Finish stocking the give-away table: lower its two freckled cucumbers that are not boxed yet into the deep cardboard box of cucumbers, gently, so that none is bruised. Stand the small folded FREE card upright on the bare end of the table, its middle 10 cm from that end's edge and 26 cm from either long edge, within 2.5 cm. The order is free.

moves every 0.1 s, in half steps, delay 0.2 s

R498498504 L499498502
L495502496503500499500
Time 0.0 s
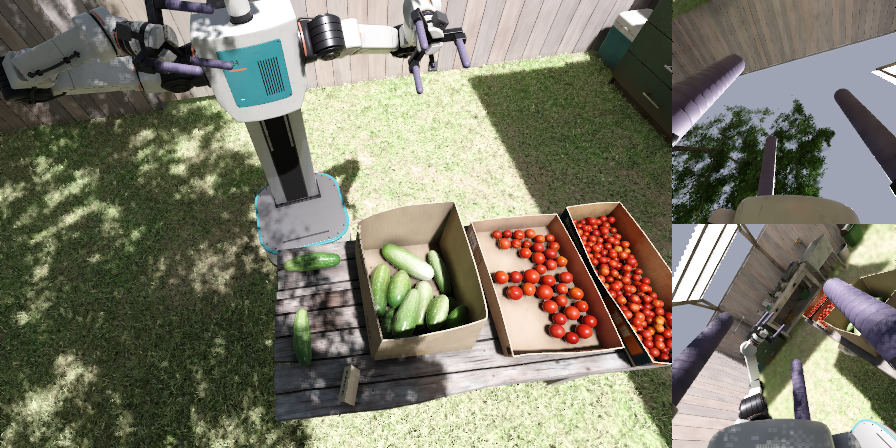C556 R435582410597507475475505403116e285611451 L549615430500507400600495500116e551672569

L489510486505502498500
R497500501 L476526470510502498500
L463542449516502494500
L451552437521504492500
L444560434525506493500
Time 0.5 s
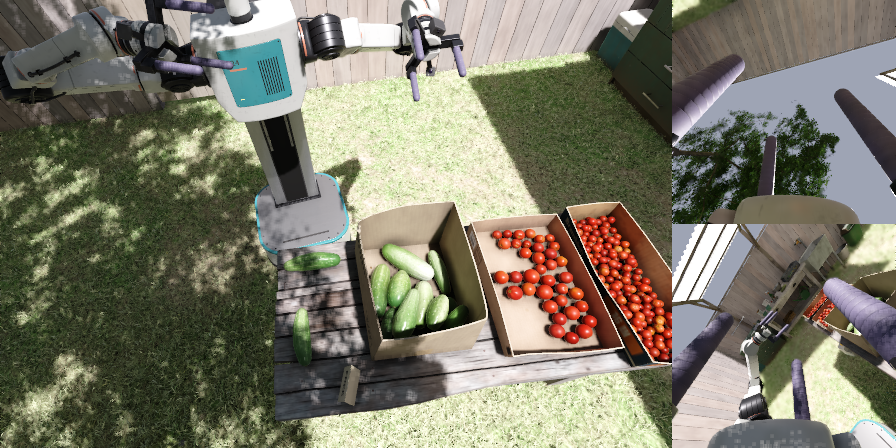C556 R435582410597507475475505403116e285611451 L545620424499513401600494498116e554669568

L438564438526506492500
L433566444526504490500
L428566451526504492500
L427566457526506492500
L427564463526506492497
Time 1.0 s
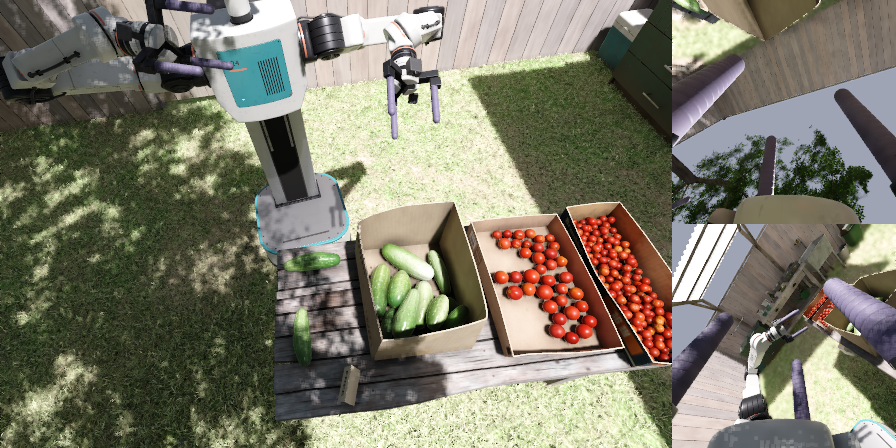C556 R435582410597507475475505403116e285611451 L529638406497536407599487491116e567650552

L423564471526504492500
L421564476523504493496
L420562482523506493500
L420560489523506493500
L421558491523504493500e485448389
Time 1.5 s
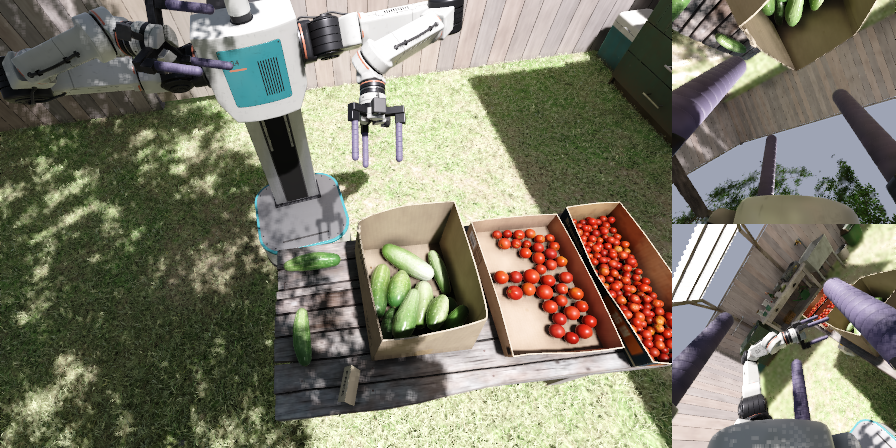C556 R435582410597507475475505403116e285611451 L508656397496557418597482483112e574631527

L419560495523504493500e478462386
L419560495523506493500e470472384
L419560495523506493500e461474385
L421564496523504493500
L423568497523504493497
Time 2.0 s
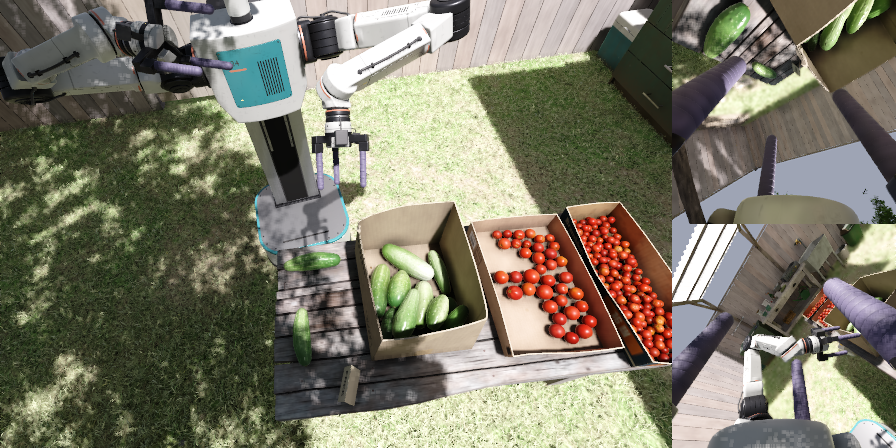C556 R435582410597507475475505403116e285611451 L486674394497574433594480474112e569618496

L426574500523506493497
L430580500525506493500
L442590498525506493500
L453598497523506493500
L470596493515504496500
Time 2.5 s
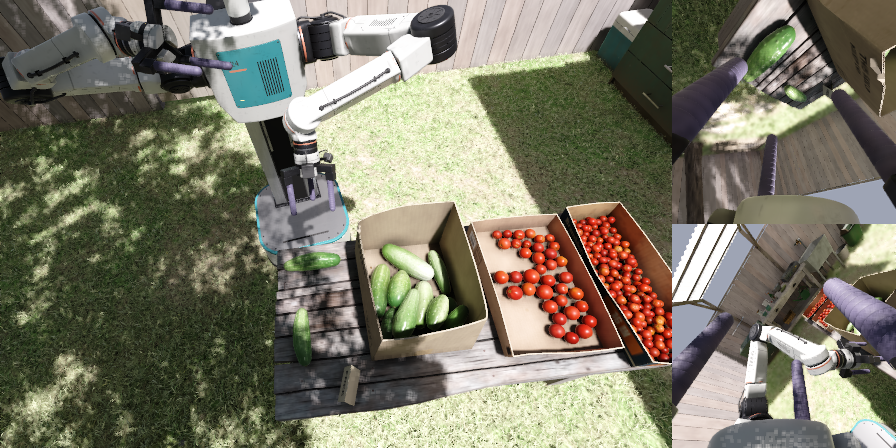C556 R435582410597507475475505403116e285611451 L465695393501588452592480465109e552613466

L484588486
L495568487
L500542489499500502500
L502520495
hold
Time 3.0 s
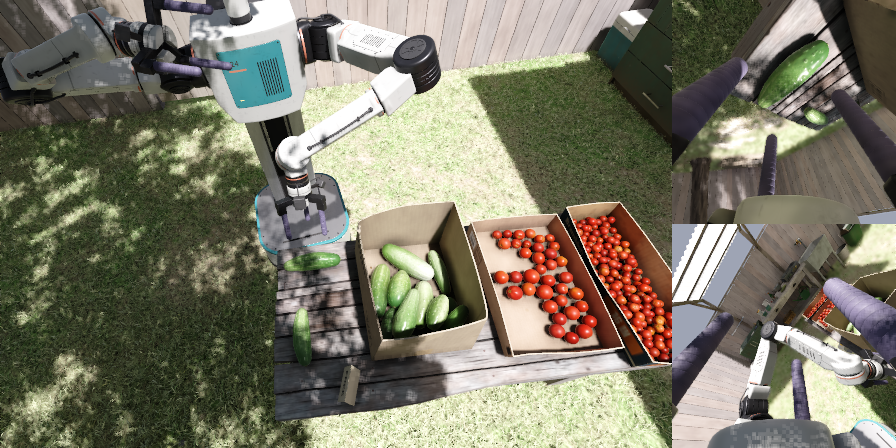C556 R435582410597507475475505403116e285611451 L459719389503592461590481461109e541623451

hold
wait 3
L503496503
hold
hold
L501508498
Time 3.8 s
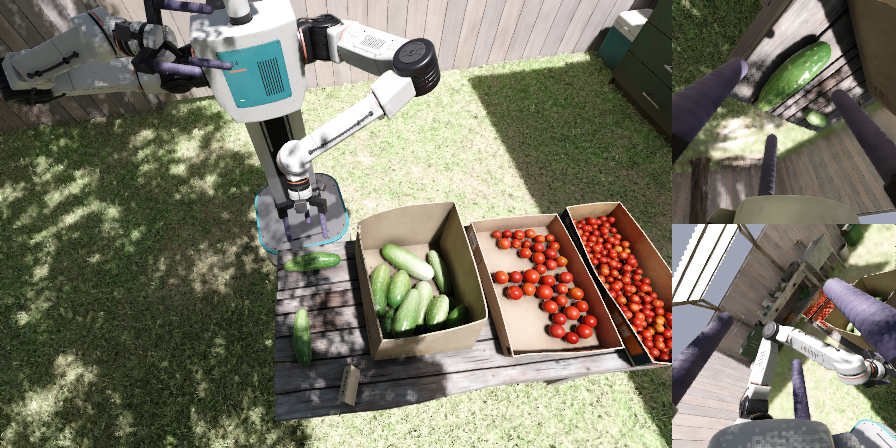C556 R435582410597507475475505403116e285611451 L459720389503592461590481461109e541625450

L500520491500500500493
L500542480
L499558471500500500488
L499566471
L501564472500500500492e483550484
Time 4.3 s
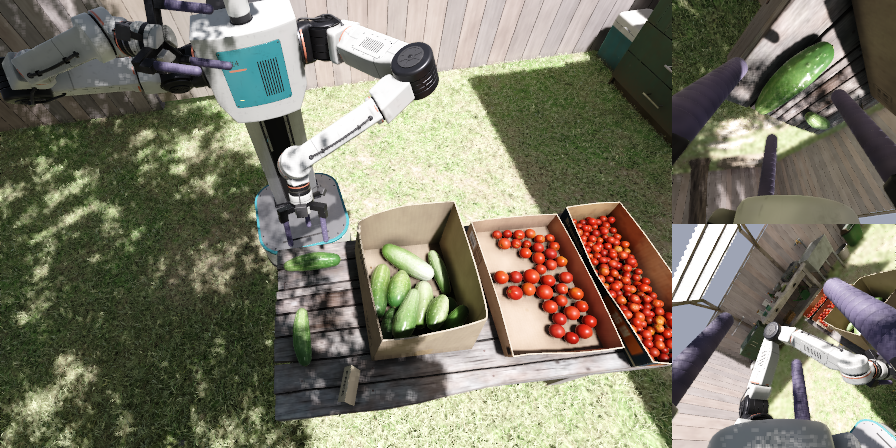C556 R435582410597507475475505403116e285611451 L459725386503592461590481462107e540628448

L501552478
L502538486499500502494
L502526490
L503520493498500499500
hold
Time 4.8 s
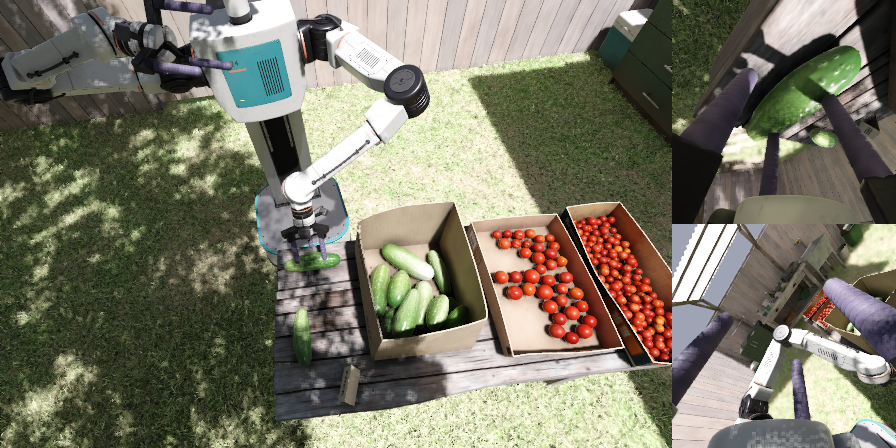C556 R435582410597507475475505403116e285611451 L459741379503592462590481461084e535638444

hold
L501498503
hold
R503498503 L501498503500500500484
hold
hold
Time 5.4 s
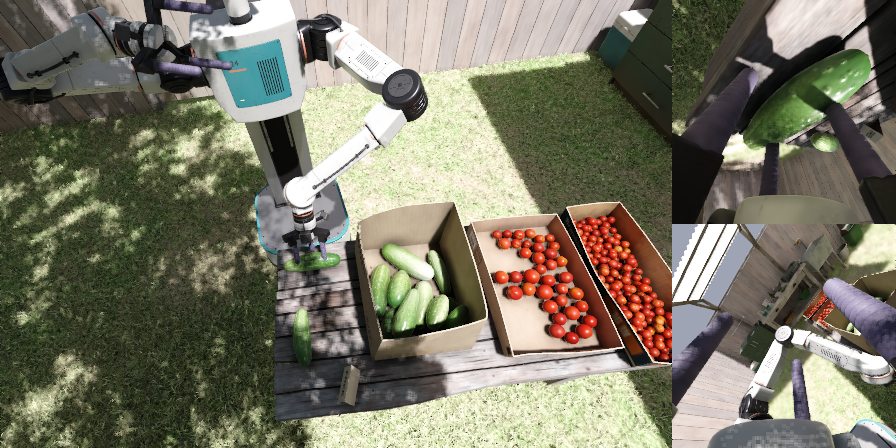C556 R435582410597507475475505403116e285611451 L459744378503592461590481461084e534640444

hold
hold
hold
hold
hold
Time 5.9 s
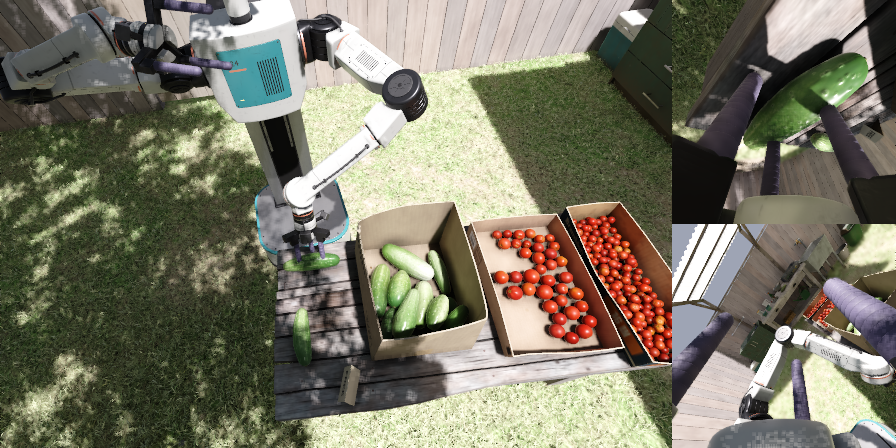C556 R435582410597507475475505403116e285611451 L459744378503592461590481461071e534640444

L501484503499500502507
L500468504
L501440507
L500416509
L500400509504504500500
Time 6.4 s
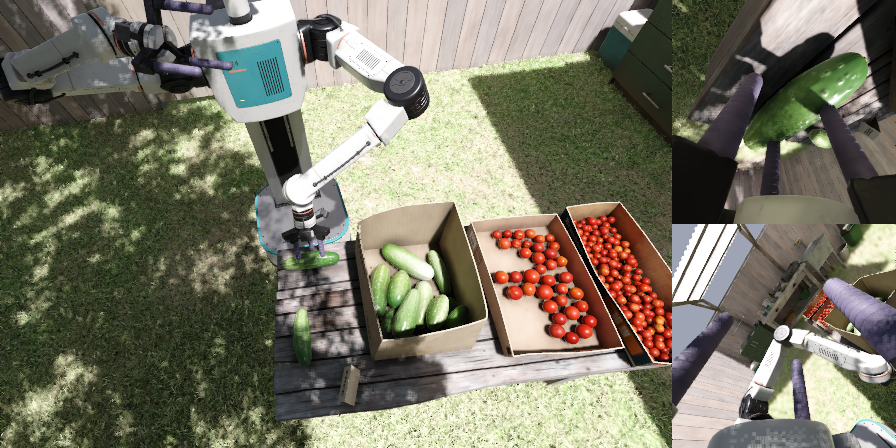C556 R435582410597507475475505403116e285611451 L459740378502592461590481461071e535639444

L499392506507508499500
L500388504510510498500
L501388503512510499500
L502388501512510499500
L504388500512510499500e502450516
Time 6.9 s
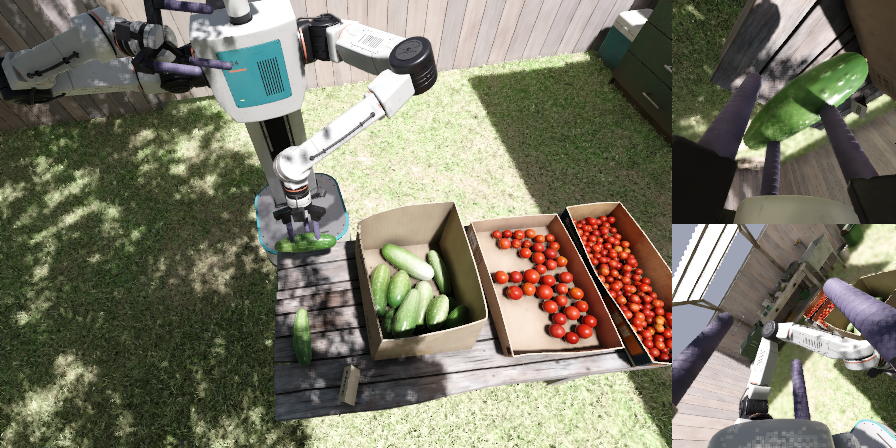C556 R435582410597507475475505403116e285611451 L459712380501594467588483455071e538622448

L512390499512512499500e500456515
L522392494513512499500
L539400491513514499500
L558412488513514499500
L577428484513514499500
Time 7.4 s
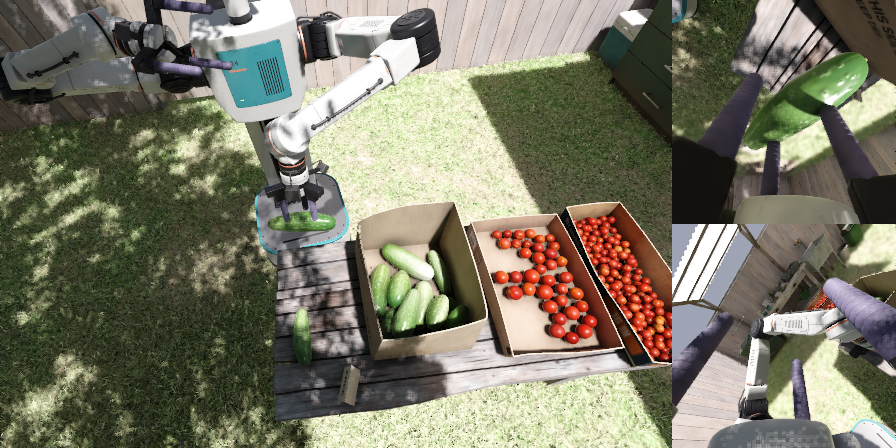C556 R435582410597507475475505403116e285611451 L463683379499598479582489444071e539608453

L592444479514514498500
L599464478514514498500
L602478477513512499500
L604490478512510499500
L604498478510510498500
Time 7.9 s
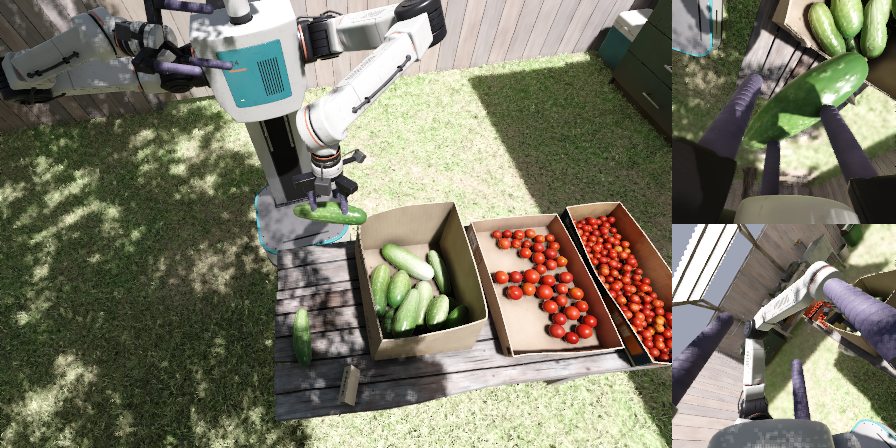C556 R435582410597507475475505403116e285611451 L486669373498600493573497432071e542601459

L604506478510512498500
L604512478510512498500
L600522476512512497500
L594534476512512497500
L587550477512512499500
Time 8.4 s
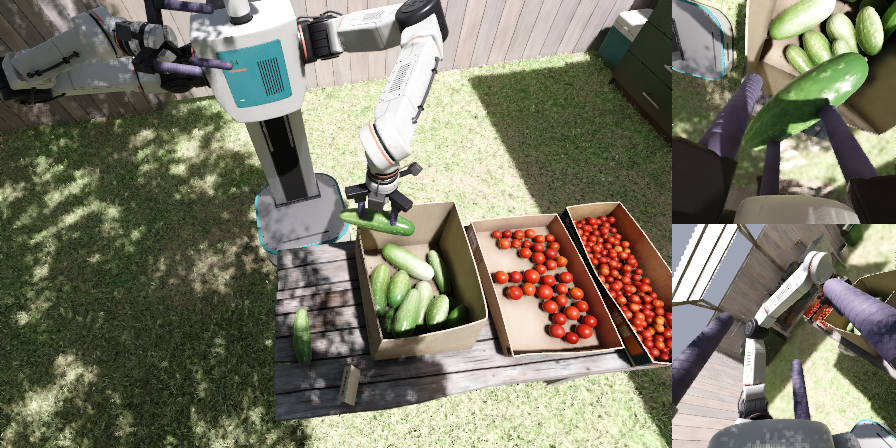C556 R435582410597507475475505403116e285611451 L515671366498600504565504424071e542603459

L580560478512514499500
L566566483510512498500
L549566489508510497500
L529552493506508496500
L512532497
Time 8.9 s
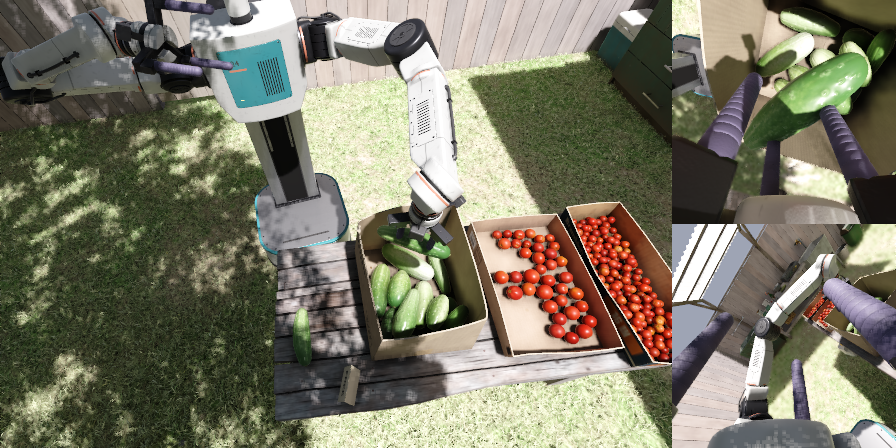C556 R435582410597507475475505403116e285611451 L536687360500599516556514418071e536612449

L504512500
L500500504500500500500
hold
hold
L497510501497500501500
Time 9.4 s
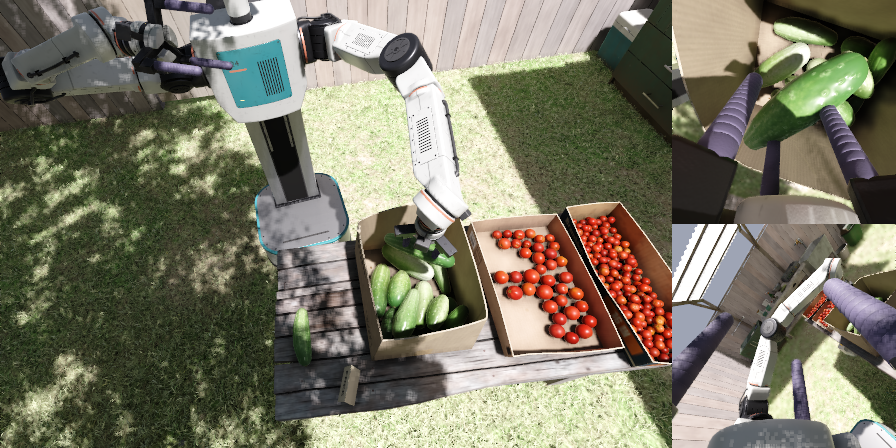C556 R435582410597507475475505403116e285611451 L539693359502598519554515417071e533618445

L496526500495500502500
L497552501489500506500
L497574503486500507500
L501582507489500506500
L503580508
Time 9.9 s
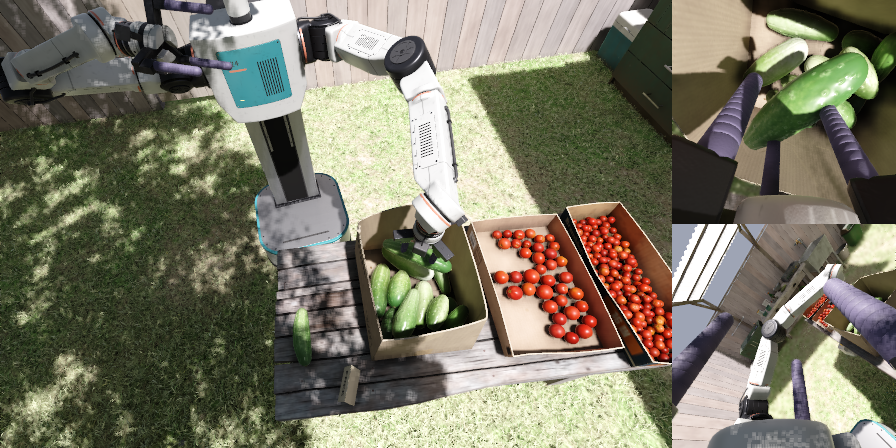C556 R435582410597507475475505403116e285611451 L539702358499599513554512417071e536621447

L504566506
L502550505
L500534504
L500524504
L501510503
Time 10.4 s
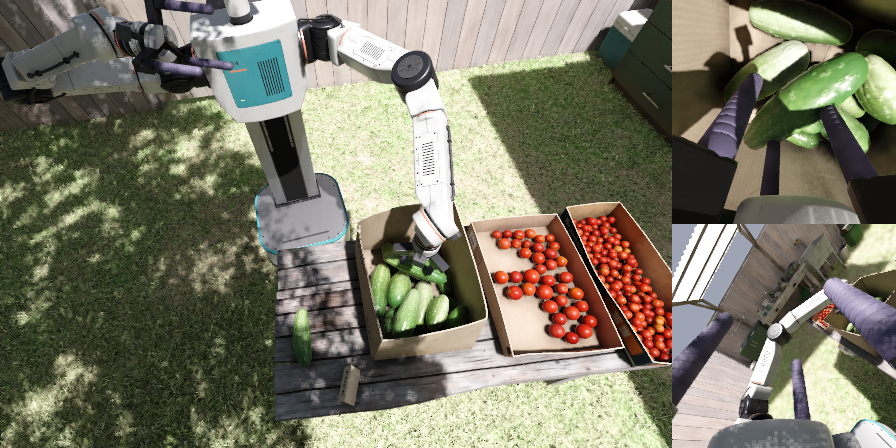C556 R435582410597507475475505403116e285611451 L540722359497599510554510416071e540631448

hold
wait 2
L498496504
L498500504
L501504503
L499506502
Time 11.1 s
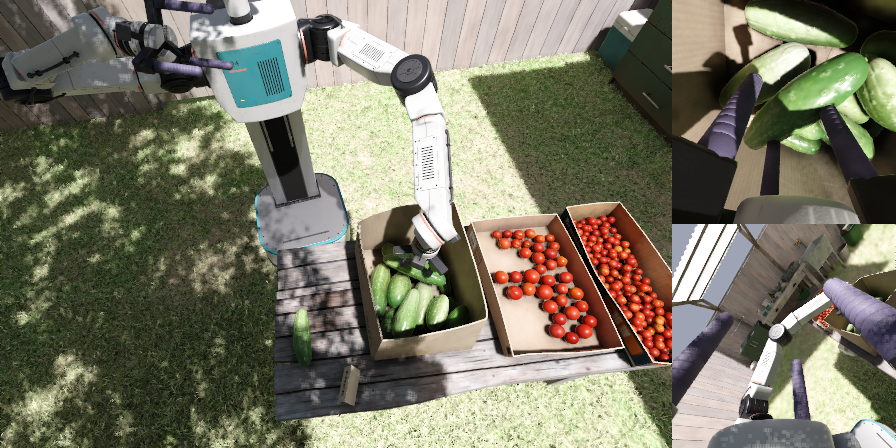C556 R435582410597507475475505403116e285611451 L540725359497599510553510416071e540633448

L498506504
L498504504
L500504504
L501504503
L501506503
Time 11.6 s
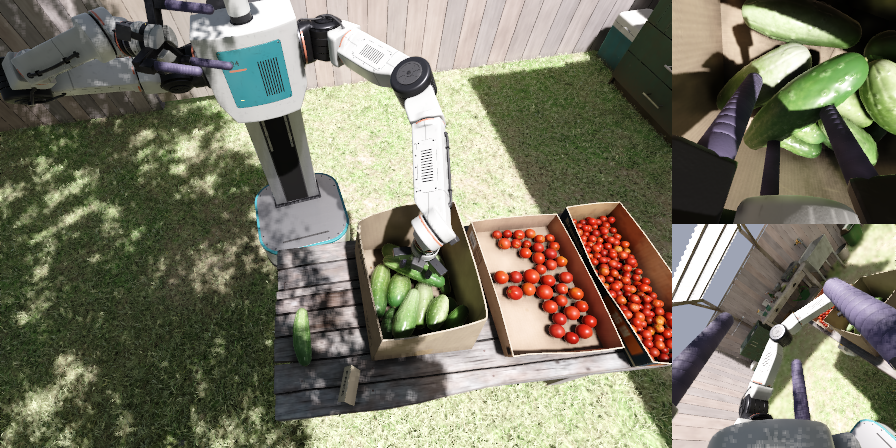C556 R435582410597507475475505403116e285611451 L540727359497599510553510416071e540635448

L498506504
L497506503
L499498502
hold
hold
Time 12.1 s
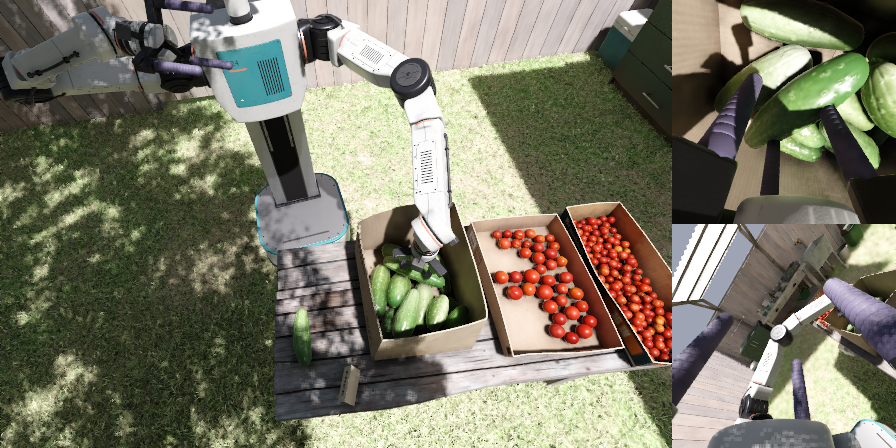C556 R435582410597507475475505403116e285611451 L540729360497599510554510416071e539636448

hold
hold
hold
L497498501499500502517
hold
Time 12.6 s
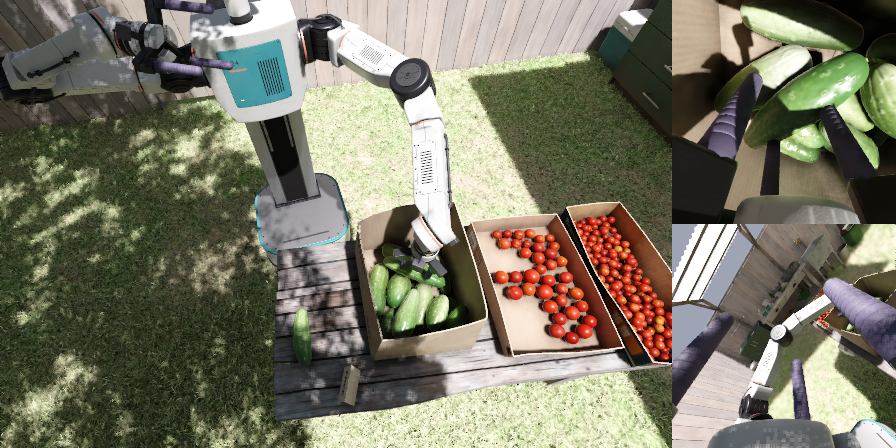C556 R435582410597507475475505403116e285611451 L540729360497599510554510416071e539636448

hold
hold
hold
hold
hold
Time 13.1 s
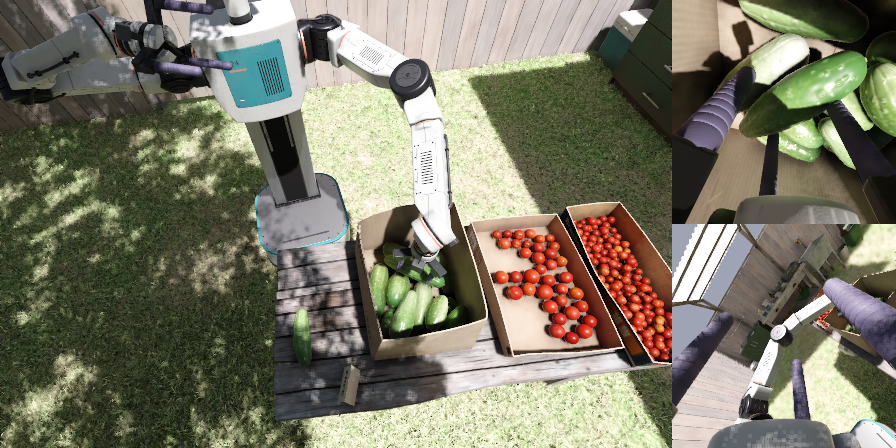C556 R435582410597507475475505403116e285611451 L540729359497599510554510416088e539636447

hold
hold
L498498504
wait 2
L498486504
L499470502
L498448499
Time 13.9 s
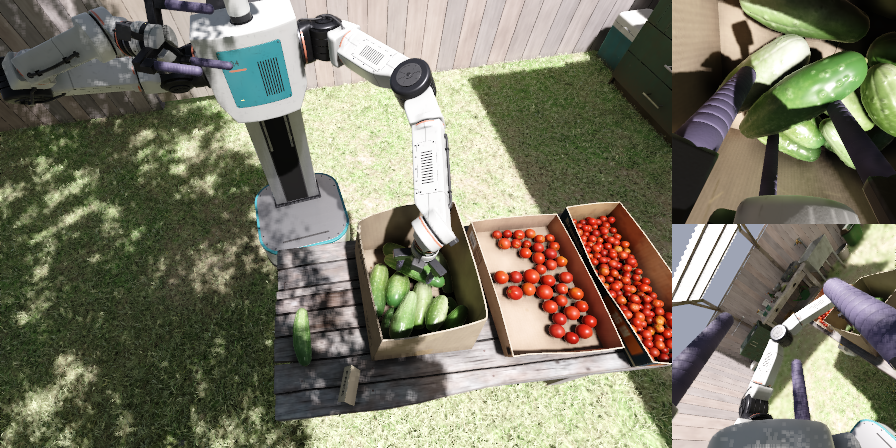C556 R435582410597507475475505403116e285611451 L540729360497599510554510416088e540636448

L494432499
L486418496497500501500
L481410494495498502500
L477404492492496503500
L474402491491496505500
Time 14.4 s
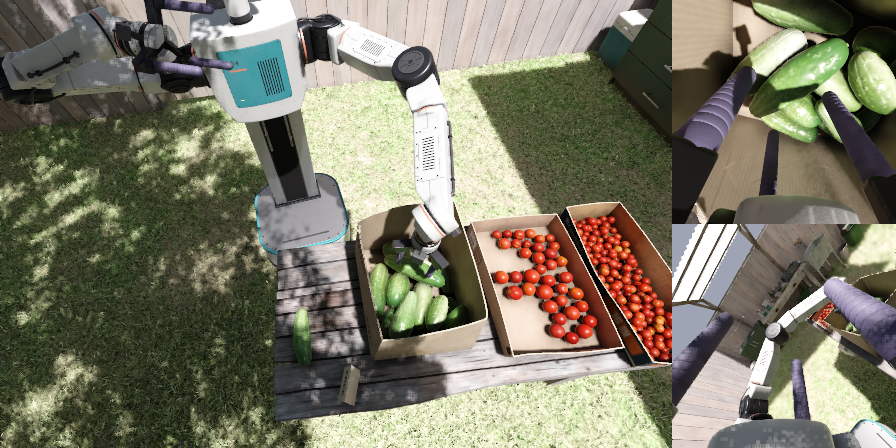C556 R435582410597507475475505403116e285611451 L538714359496600509554509416088e541628449

L465402489491496505500
L456408485491496505500
L442418479491496505500
L426432474490496507503
L415448469489496506500
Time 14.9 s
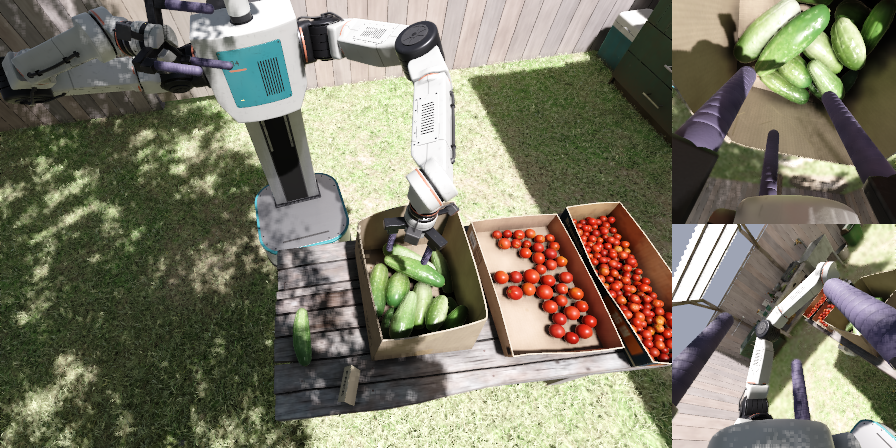C556 R435582410597507475475505403116e285611451 L529688355493600500556504418088e542615453

L410460465489496504504
L407474463491496505500
L405484463489496504500
L404492464489498504500
L404498464489498506504
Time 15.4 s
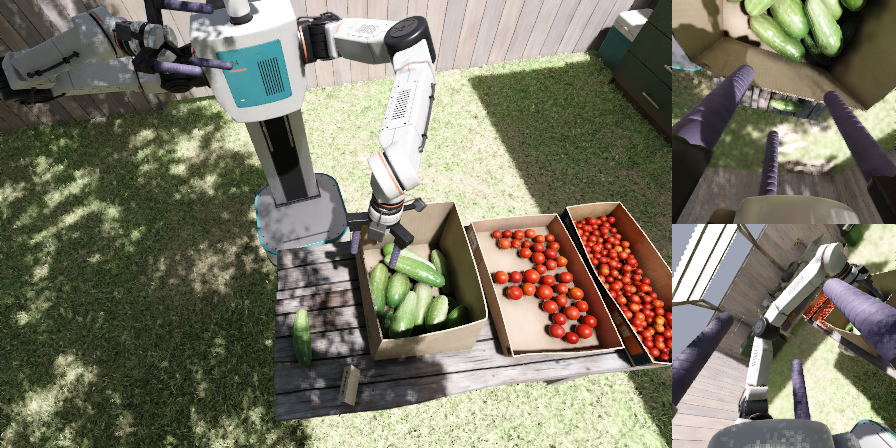C556 R435582410597507475475505403116e285611451 L506675345488599491560500420092e534611448

L405504463489496506500
L406512465489496504500
L408524466489496506500
L413538469489496506505
L426558474489496506500
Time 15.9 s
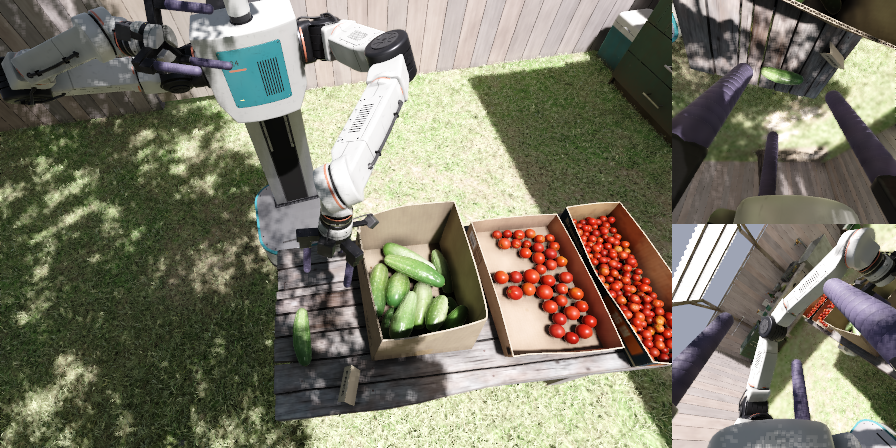C556 R435582410597507475475505403116e285611451 L479676335485597481562495422096e522613440

L442574483487496505500
L462588492487496505500
L479594497489496506503
L488600497491496505500
L488598493492498503500
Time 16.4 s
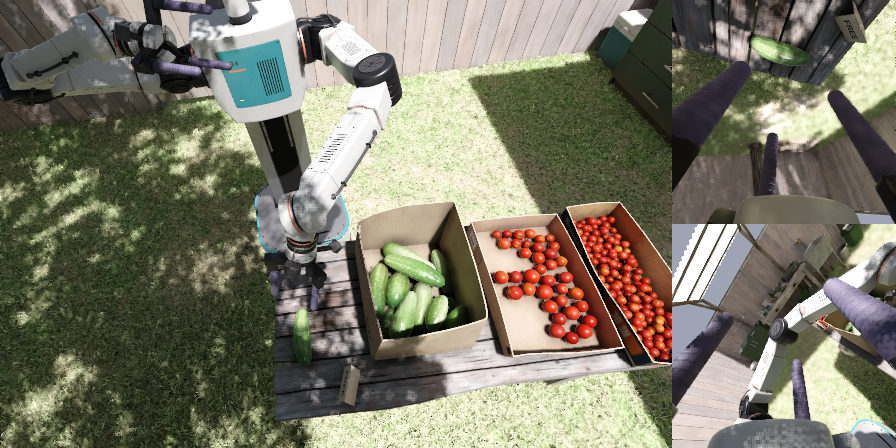C556 R435582410597507475475505403116e285611451 L460693328481594471566490425101e516624435

L484590491
L489578491497500501500
L492556492
L498532495
L501510498
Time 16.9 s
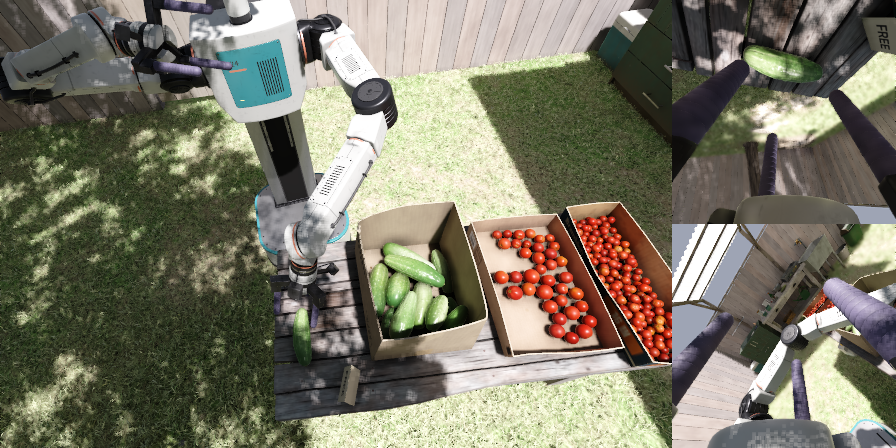C556 R435582410597507475475505403116e285611451 L456719325479592466567488427104e513639433

hold
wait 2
L501498503
hold
L500502500500500500497
L499510497
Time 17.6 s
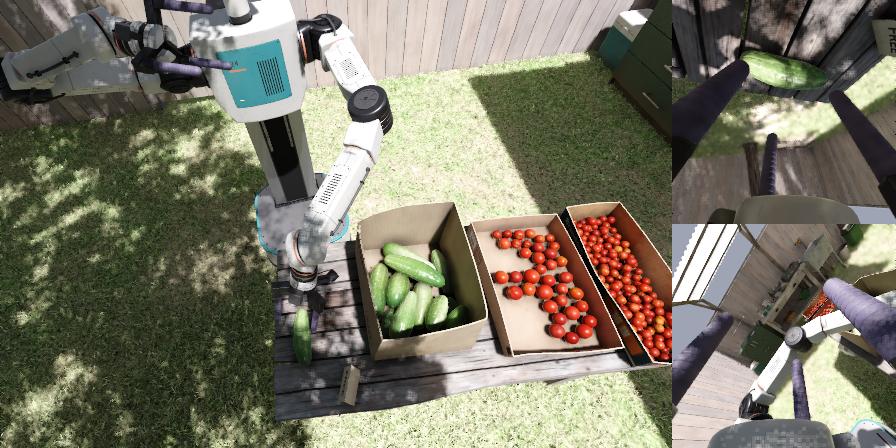C556 R435582410597507475475505403116e285611451 L455724324479592466567488427104e511642432

L496524489498502499492
L491540481498506499500
L488552477498506499494
L488556477
L489548480498500499493
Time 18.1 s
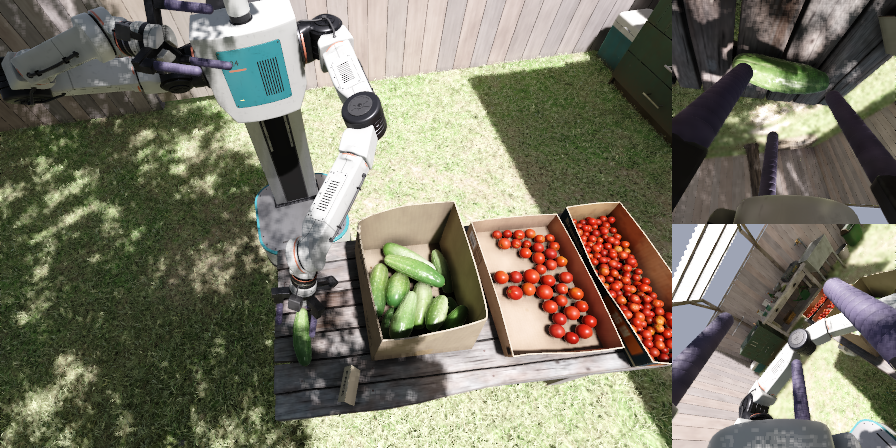C556 R435582410597507475475505403116e285611451 L454730321479592466565488425096e505646431

L492536488
L494526493497500501494
L496520494
L499512497
hold
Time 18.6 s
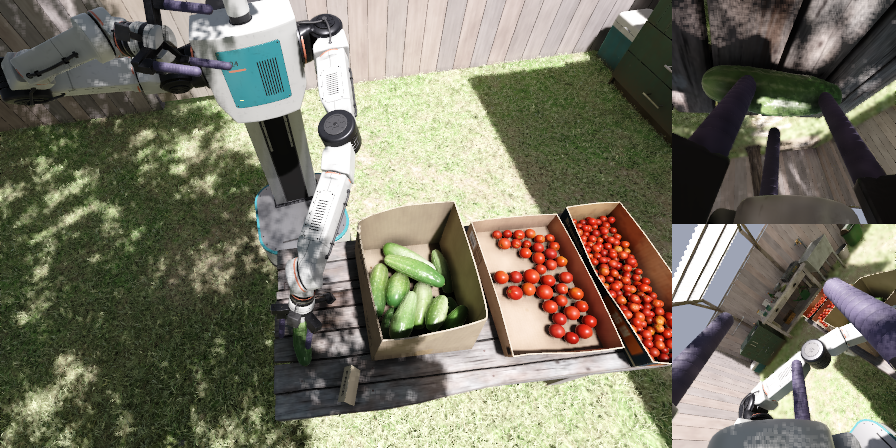C556 R435582410597507475475505403116e285611451 L451742316478591466564487425077e489657430

hold
hold
hold
hold
L501496507
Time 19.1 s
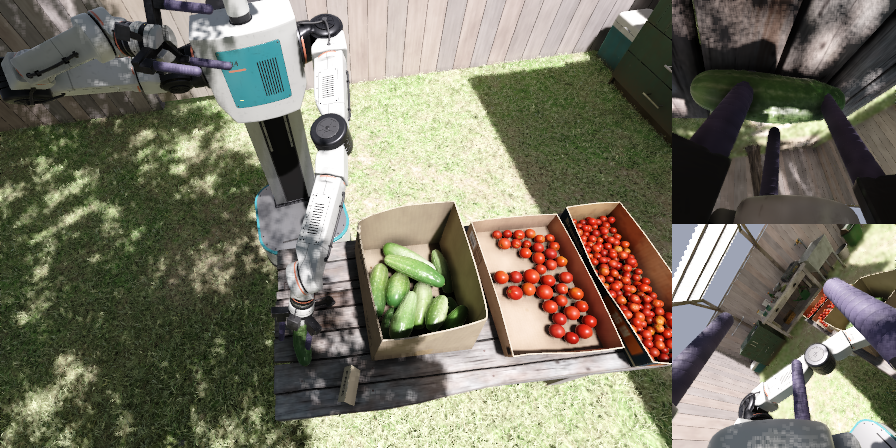C556 R435582410597507475475505403116e285611451 L450744314478591465565487425077e484659430

hold
L503496508
hold
hold
hold
